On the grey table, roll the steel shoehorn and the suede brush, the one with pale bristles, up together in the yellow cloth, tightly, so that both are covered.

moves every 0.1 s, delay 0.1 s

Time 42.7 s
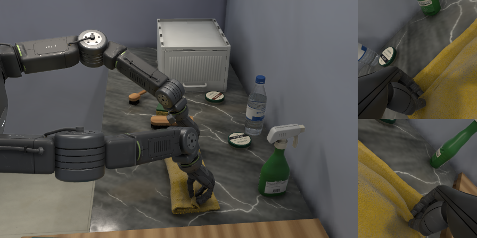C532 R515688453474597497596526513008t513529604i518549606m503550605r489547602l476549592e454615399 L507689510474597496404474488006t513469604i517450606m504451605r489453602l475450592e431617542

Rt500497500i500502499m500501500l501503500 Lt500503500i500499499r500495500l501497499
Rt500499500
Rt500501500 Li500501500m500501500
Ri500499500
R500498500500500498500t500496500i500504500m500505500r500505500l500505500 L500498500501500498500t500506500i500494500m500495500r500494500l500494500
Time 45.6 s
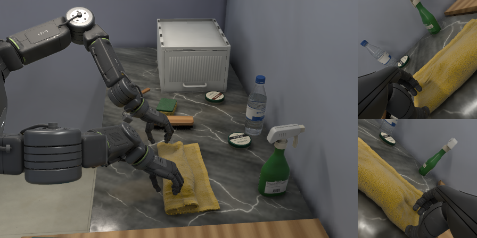C532 R494680451507600501599493513029t512519604i518560605m503560605r489560602l477562592e448604382 L487681507507600501401507487029t513482604i518440605m504440605r489439602l477438591e419605559

R501522500 L500521500
R500522500 L500521500
R500520500 L499520500e505511496
R500514500 L499514500
Rt500503500i500498500m500497500r500497500l500498500 Lt500498500i500502500m500503500r500503500l500503500
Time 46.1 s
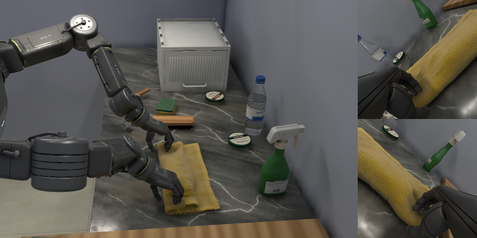C532 R495690451507600501599493513029t512519604i518560605m503560605r489560602l477562592e450609384 L487690508507600500401507487029t513482604i518440605m504440605r489439602l477438591e421611558

Rt500506500i500496500m500495500r500494500l500496500 Lt500496500i500504500m500504500r500505500l500505500
R500501499i500496500m500495500 L500501500m500504500r500505500l500505500
R501500500t500505500i500496500m500495500r500494500l500495500 Lt500497500i500504500m500504500r500506500l500505500
Rt500504500i500496500m500495500r500494500l500495500 L500501500t500497500i500504500m500504500r500506500l500505500
R501500500t500504500i500496500m500495500r500494500l500495500 L500501500i500504500m500504500r500506500l500505500
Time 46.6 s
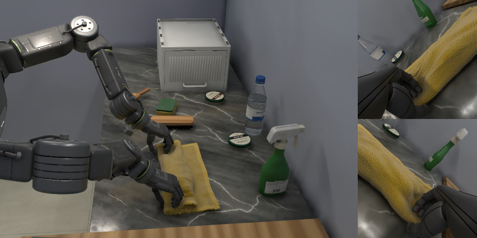C532 R495691451507600501599493513019t513524604i518556605m503555605r489554602l477557592e450611384 L488691507507600501401508487022t513478604i518443605m504444605r489445602l477444591e422611557

Rt500504500i500496500m500495500r500494500l500494500 Lt500497500i500504500m500504500r500506500l500504500
Rt500505500i500496500m500495500r500494500l500494500 L500501501t500497500i500504500m500504500r500506500l500504500
R500500500t500505500i500495500m500495500r501494500l500494500 L500501501t500497500i500504500r500506499l500504500
R501500500t500506500i500495500m500494500r501494499l500494500 Lt500497500i500504500m500504500r500506499l500504500
Rt500507500i500495500m500494500r500494499l500494500 L500502500t500496500i500504500r500506500l500505500
